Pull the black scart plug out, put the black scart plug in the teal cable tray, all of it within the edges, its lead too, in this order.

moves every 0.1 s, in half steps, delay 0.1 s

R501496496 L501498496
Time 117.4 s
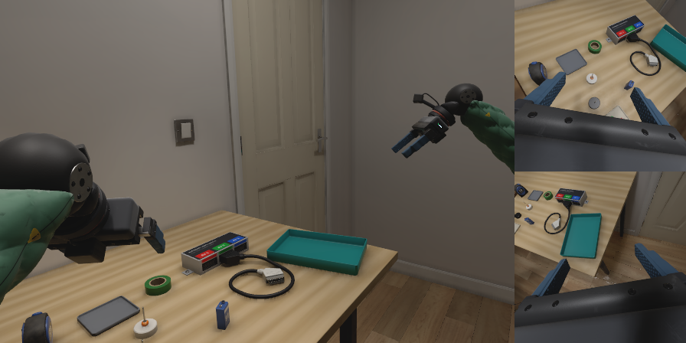C510 R601533475426566512517501598110e713587417 L445548360495566575600501506110e448563203

R495498496
R483502494501502498497
R466510489499504497500 L499496497
R448516484497506497497
R432522482498508495500
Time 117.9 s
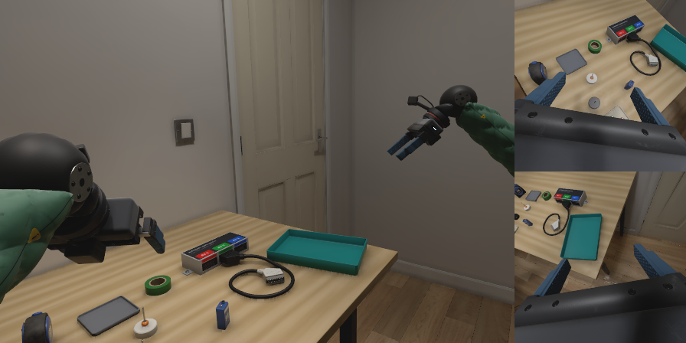C510 R594536474427567513520502598104e713584419 L445548360495567574600501507110e448563203

R418528479498512493496
R411532476498512493500
R407530475498512493497
R422524481498510495500
R442518484497508497500
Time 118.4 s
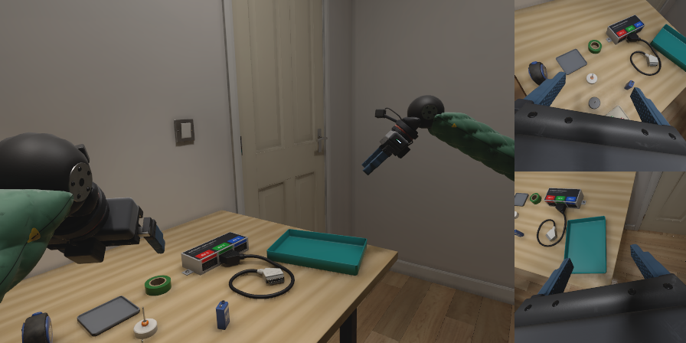C510 R571545469434573519530502595097e713565426 L444549360495567574600501506110e448563203

R454514487499506497500
R456512485499504497500
R463510486499504497497
R470508489499504497500e511316498
R476506491500504500500e498320493
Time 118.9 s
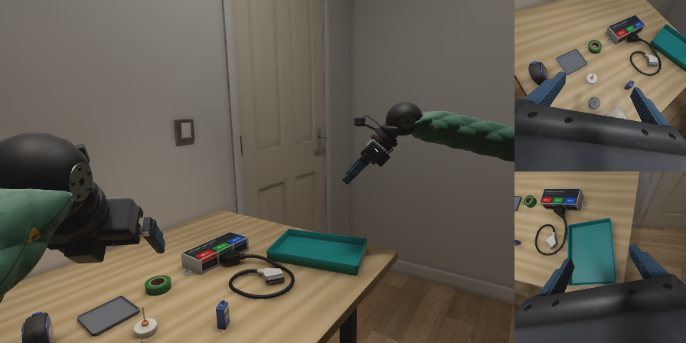C510 R560549467438575521535503594094e715534428 L445548360495567574600501506110e448563203

R474506490500504500500e478346496
R474502490499504497500e470378499 L501496498
R474510490e461402502
R469508490499504497497e452406503
R456512487499506497500
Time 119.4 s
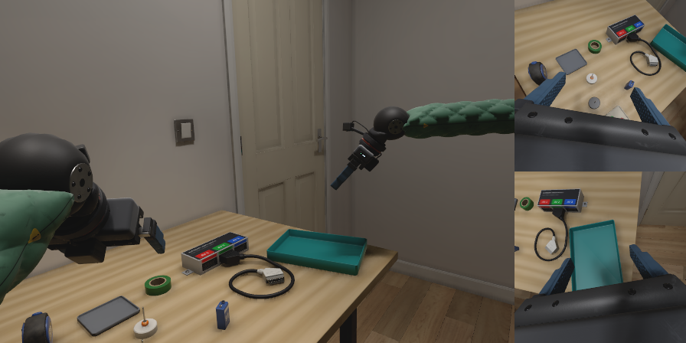C510 R551553465440577523539503592094e709505428 L445549360495567574600501507110e448563203

R439518481500508496500
R425524478498510495496 L500496496
R414528478496510494500
R408530478497510492497
R409532476498512493500
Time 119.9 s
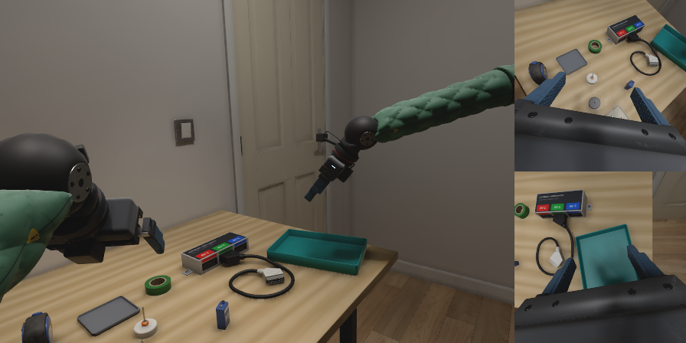C510 R530560460447581525547503588084e680478429 L444549360495567574600501507110e448563203

R409530476498512495497
R409530476498512495500
R411530476498512493497 L503496497
R411532476498510493500
R414536478498510495497e374522505
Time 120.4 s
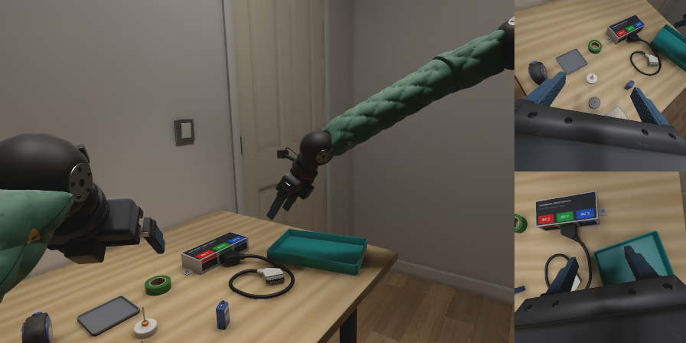C510 R505570455455585529556501583078e643466427 L445549360495567574600501507110e448563203

R414542478498510495500e382544512
R416548479498510495500e381546508
R418544479498508495500e389556509
R422544479498506495495e395558505 L501496496
R434540483499506497500e401544494
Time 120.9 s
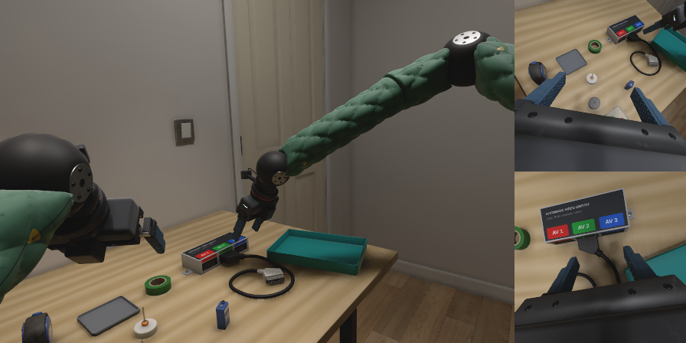C510 R484582450462588530563501578070e621474429 L445549360495567574600501507110e448563203

R450528485501506498500e419528488
R466516487
R481506493500502500500
R494500498 L503496499
hold
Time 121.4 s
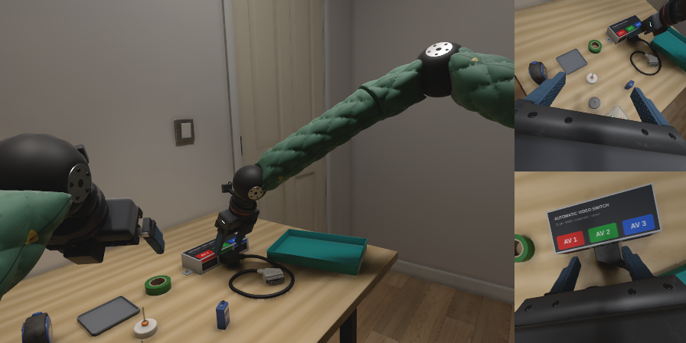C510 R473589447465588531565500576070e606479427 L445549359495567574600501507110e448563203

hold
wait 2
L501496498
R504494500
R505492498
hold
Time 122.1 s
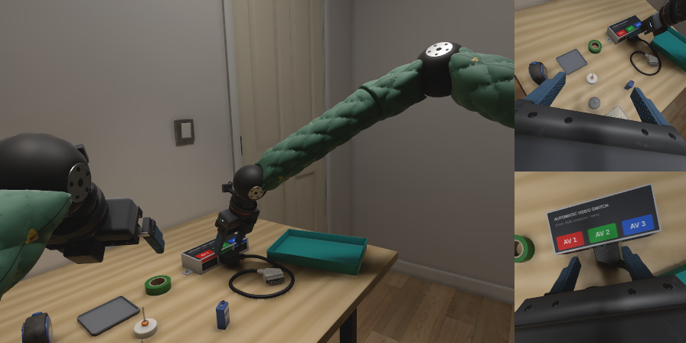C510 R474588448465588531565500576070e606479427 L444548359495567574600501506110e448562203

R501496498
hold
hold
R504506501
R506518507500500500496
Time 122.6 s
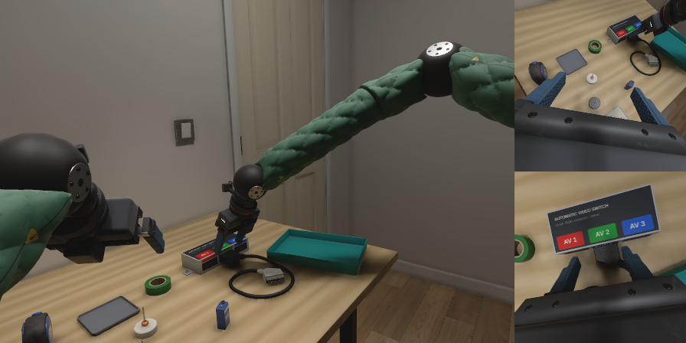C510 R474588448465588531565500576070e606479427 L444548360495567574600501506110e448562203

R505532510 L503498499
R503540514
R501534509
R500518504
R500504500
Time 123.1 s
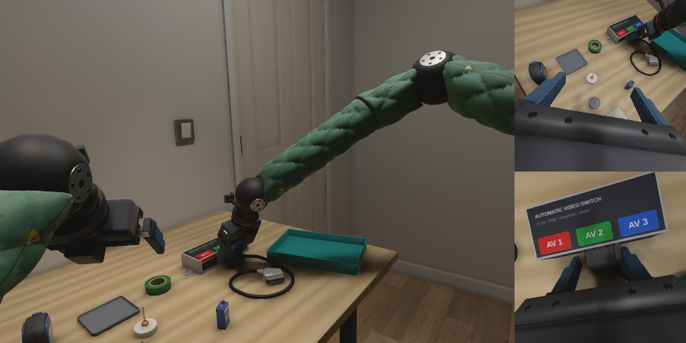C510 R474597451465588531565500576066e604483428 L444549360495567574600501507110e448563203

hold
R501496498500498500460
R501498498500498500460
R503498499500500500460
hold
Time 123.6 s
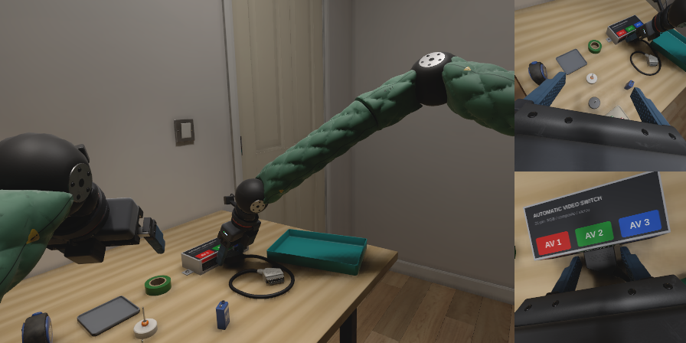C510 R474598451464588530565500576056e604484428 L445549360495567574600501507110e448563203

R501496498500500500460
R501496498500500500490
R501496498499500502490
R501496498499500502490
hold
hold
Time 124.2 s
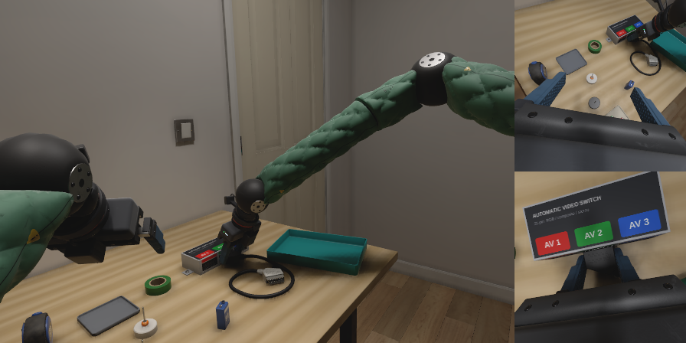C510 R474598451464588530565500576046e604484428 L445549360495567574600501506110e448563203

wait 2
R507496494
R513496488
R520496482
R526496476
R530496473499500497500e500508504
R526496478e500510504
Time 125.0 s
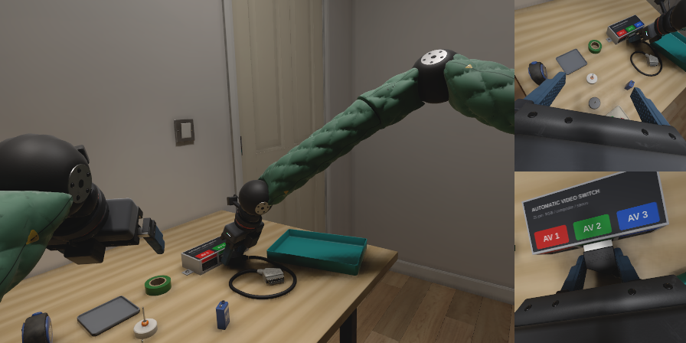C510 R478598448464588530565500576046e607482428 L445548360495566575600501506110e448562203

R522498481
R518500481
R511496489
R506496496
hold
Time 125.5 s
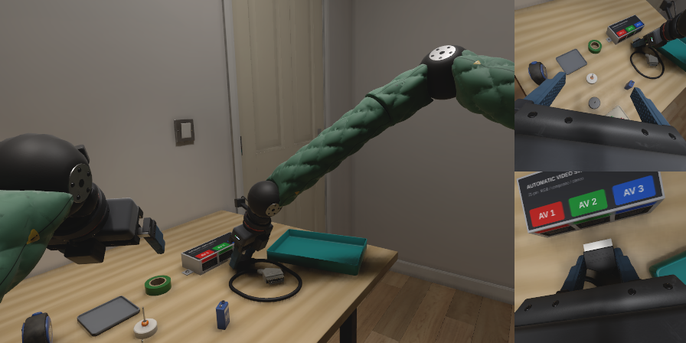C510 R482598444464588530565500576046e610481429 L445549360495567574600501506110e448563203

hold
R501496498
hold
R500496496
hold
hold
R501496498
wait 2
R501484498
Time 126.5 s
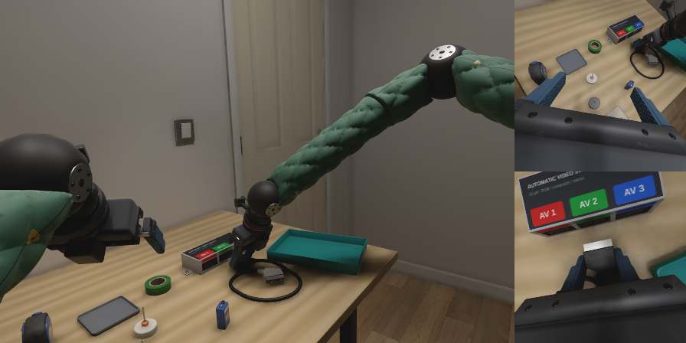C510 R482598444464588530565500576046e609480428 L445549360495567574600501507110e448563203

R501470498
R501448496
R501428496500498500500
R501406498e515482495
R503396499500498500500e517482496
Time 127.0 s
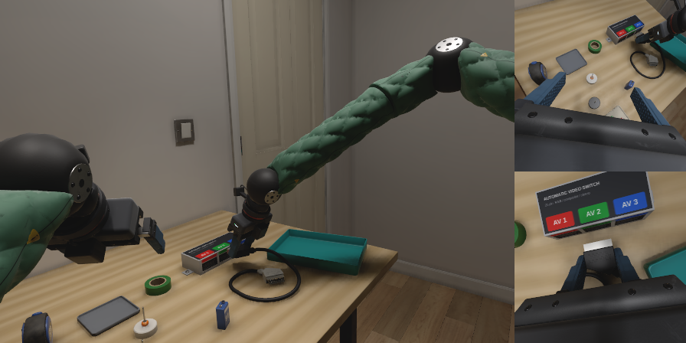C510 R482588444464588530564500576046e613476427 L445549360495567574600501506110e448563203

R503392499e516478493
R501390498501498498500e512478492
R500388496
R501390496498498499500
R501390496500496500500
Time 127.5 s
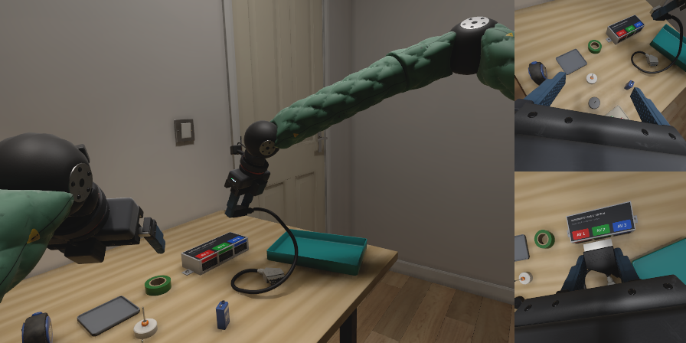C510 R482560444464588530563500577046e622467425 L445549360495567574600501506110e448563203

R501388498e504484491
R501390498500498500500e500492494
R501392498498498499500e500510506
R503390499500498500500e498510506
R504400501500498500500e491496496
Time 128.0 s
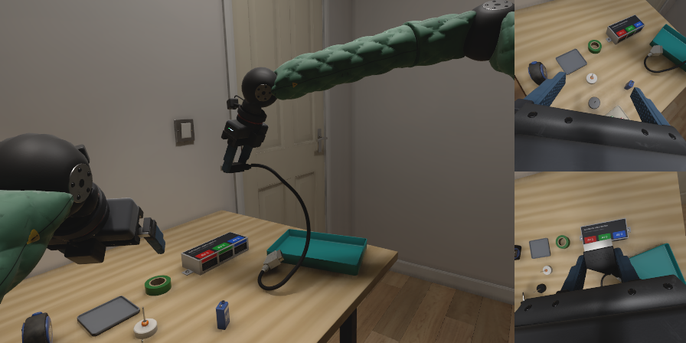C510 R482528443463588528561500579046e629462423 L445548359495567574600501507110e448563203

R507400509500496500500e491488490
R513404516500496500500e492490493
R523412528500494500500e501498498
R529430541501492498500e502506505
R537448555501490498500e508516512
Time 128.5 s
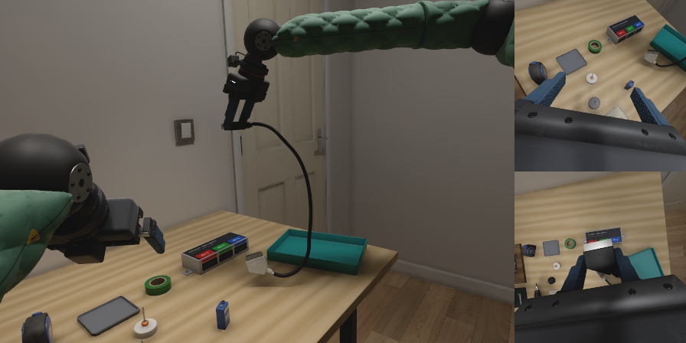C510 R484505447462588527558501581046e633459421 L445549359495566575600501506110e448563203

R543466561500488500500e514524518
R546492565500488500500e517534524
R546514565500490500500e516540525
R541538556500490500500
R533556547500490500500e509534521
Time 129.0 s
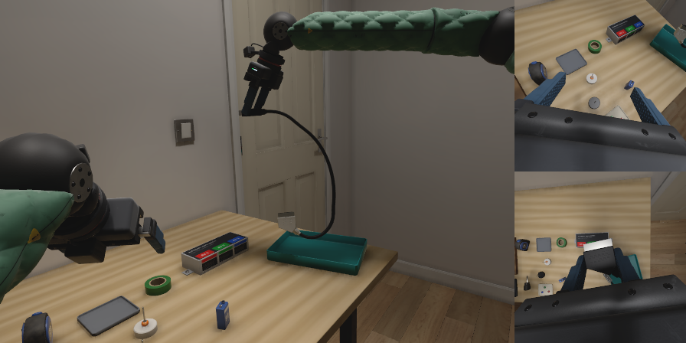C510 R497501466459588522548500587046e644467428 L445549360495567574600501507110e448563203

R524570533501494498500
R517578522501496498500
R511574511
R507560505
R503544499 L501496496
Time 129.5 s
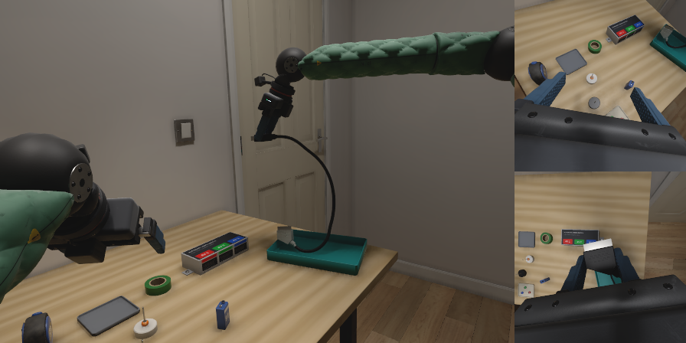C510 R501519474458589520544500590046e648473431 L445549360495567574600501506110e448563203

R501526496
R502510494
hold
hold
hold
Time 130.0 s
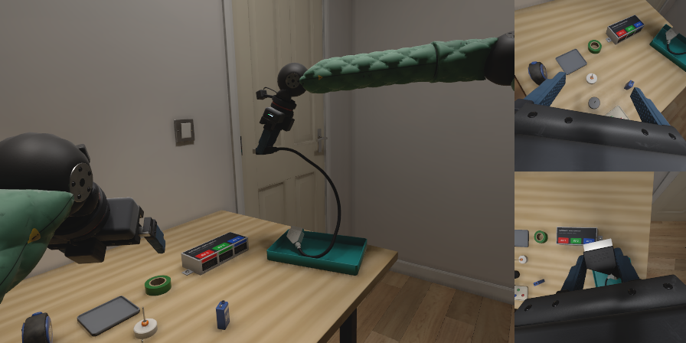C510 R502527474458589520544500590046e649475432 L445548360495567574600501506110e448563203

hold
hold
hold
hold
hold
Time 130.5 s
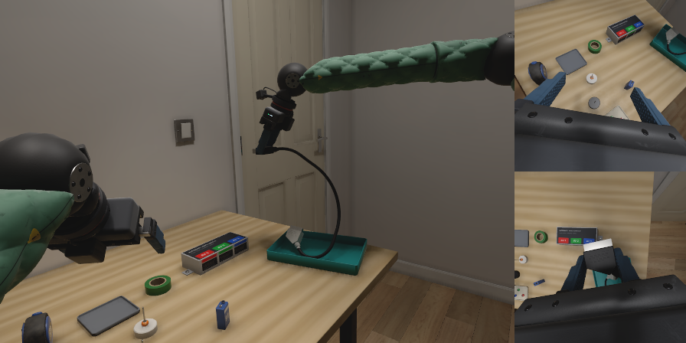C510 R502527474458589520544500590046e649475432 L445549360495567574600501506110e448563203

hold
hold
hold
hold
hold
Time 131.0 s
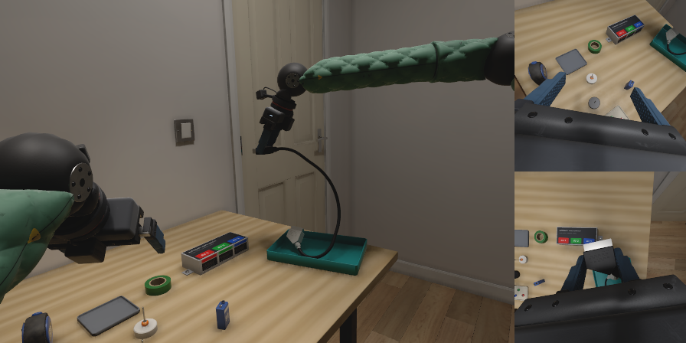C510 R502527474458589520544500590046e649475432 L445549360495567574600501506110e448563203

R501510496e484518509
R501530496501500503500e485524511
R501560496e489528513
R502580494503498503500
R503594493502498505500
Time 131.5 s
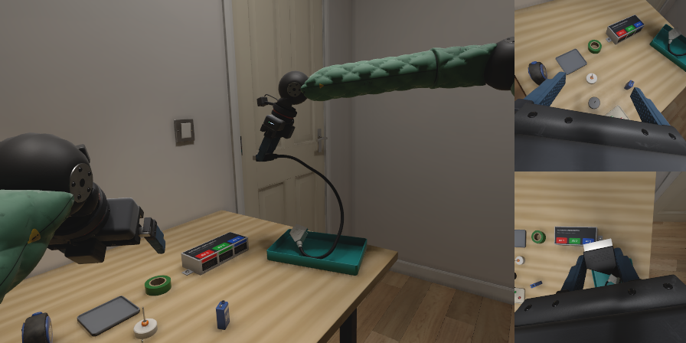C510 R502534474457588521544500590046e649478433 L445549360495567574600501506110e448563203

R504598491502500505500
R506600490504498506500e489542517
R509598486505494508500e497548518
R515598482505492510500e504550519
R519596479504490512500e507544516
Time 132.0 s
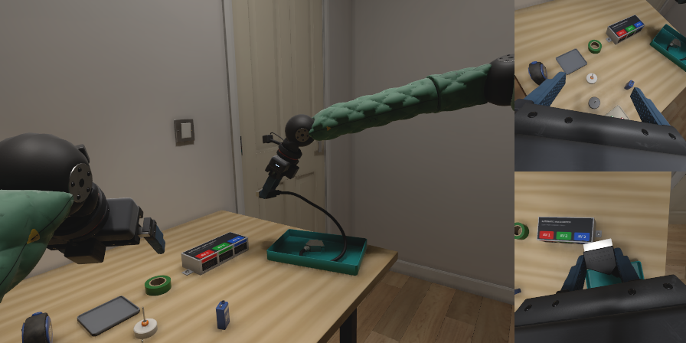C510 R503565472451584523541500591046e653490438 L445549360495567574600501506110e448563203

R521586480504486512500e501524509
R524576477503482510500e500520506
R525550475502476505500
R529534475502470501500
R531520475501466498500e518534509
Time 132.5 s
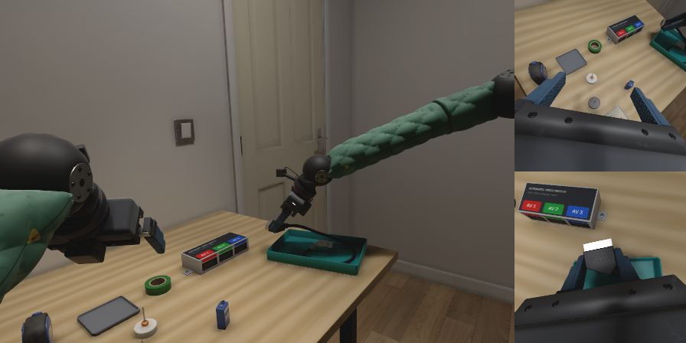C510 R508584467442579517528500596046e658495440 L445549359495567574600501507110e448563203

R533516476499464497500e513524505
R531514475500466496500e505518504
R528514477500468496500e499514504
R520518482499476491500
R512526490501486487500e463494503
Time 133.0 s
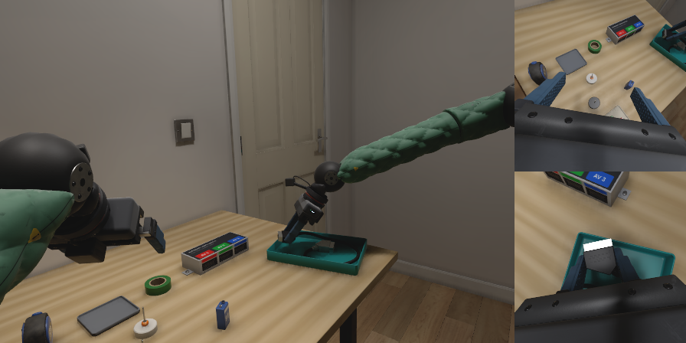C510 R516590461441581498496500600046e666501440 L445548360495567574600501506110e448563203

R507530494501494485500e442474499
R503528497502498484500
R501522498503500486500
R501512498501500492500
R503504499
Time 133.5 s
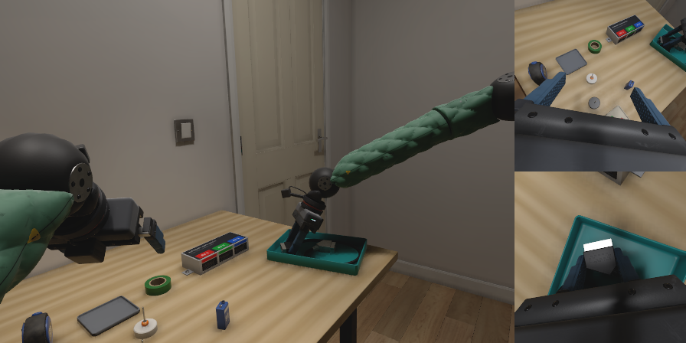C510 R517599460453588495489500599046e657495440 L445549360495567574600501506110e448563203

hold
hold
hold
hold
hold
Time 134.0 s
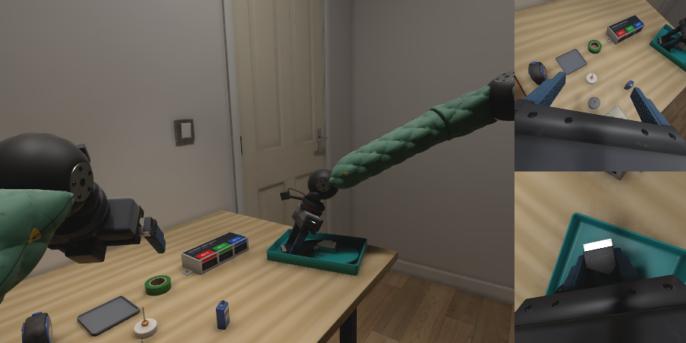C510 R518599460453588495489500599046e656496440 L445548360495567574600501507110e448563203

R501496496500500500516
hold
hold
hold
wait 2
R501490498
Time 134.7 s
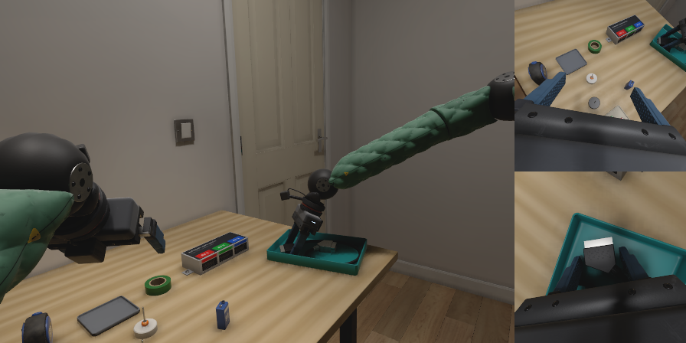C510 R518599460453588495489501599062e656496440 L445548360495567574600501506110e448563203

R501482498
R503466497
R504448495
R509430488502500501512
R517422479
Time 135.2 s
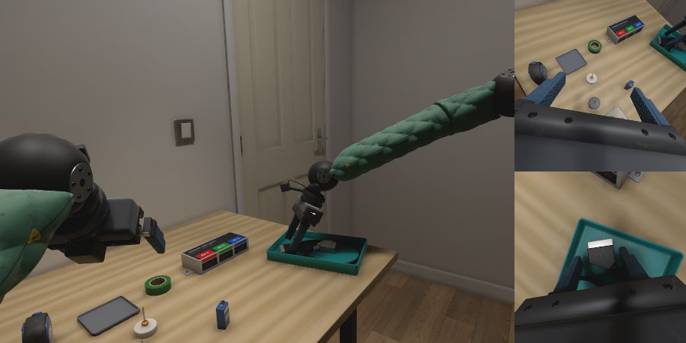C510 R518591459453588495489500599062e659493439 L445549360495567574600501506110e448563203

R525418469500500500528
R532414461e534486489
R535416458501500498516e537486488
R533422459
R526436467
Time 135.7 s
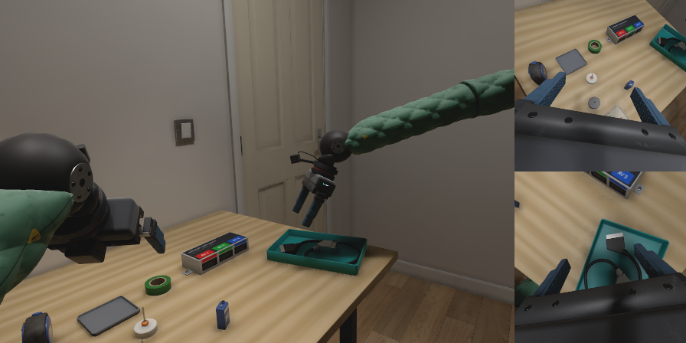C510 R525570451453588496490499599107e672487435 L445548360495567574600501506110e448563203

R518454475498500499503
R510474485
hold
hold
hold
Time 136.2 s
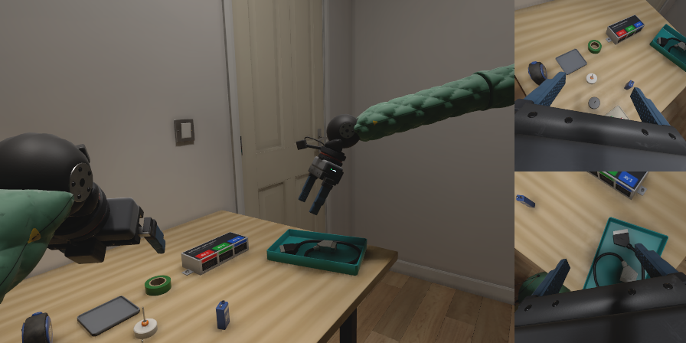C510 R529562446453588495490500599110e678485433 L445549360495567574600501506110e448563203

hold
R503494497
hold
R501496498
hold
hold
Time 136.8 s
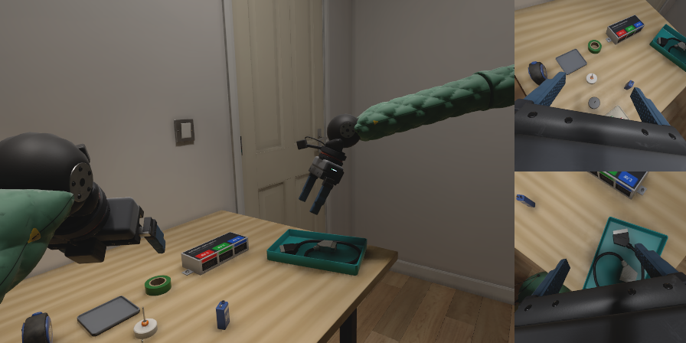C510 R529562446453588495490500599110e678486433 L445548360495567574600501507110e448563203

hold
hold
hold
hold
hold
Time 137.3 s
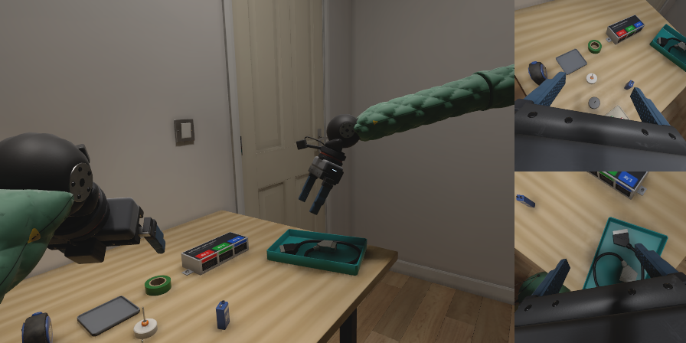C510 R529562446453588495490500599110e678486433 L445548360495567574600501507110e448563203

hold
hold
hold
hold
hold
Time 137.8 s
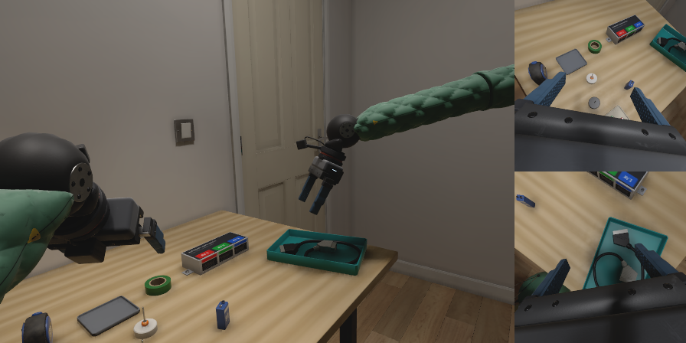C510 R529562446453588495490500599110e678486433 L445548360495567574600501507110e448563203

done
